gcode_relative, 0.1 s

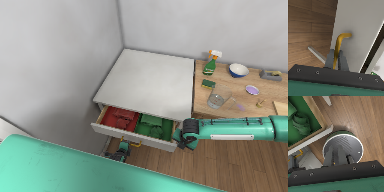R 400 -115 841, 0 1 -100, -32 -95 0, 12. L 395 192 672, 73 -1 -69, 69 0 73, 12. Base. Head 14 52. Camera 123 17 1576, 60 15 -79, 24 -97 0

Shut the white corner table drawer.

T2 G91 G1 X5.3 Y-0.3 Z0.0 A0.0 B0.0 C0.0 S0.0
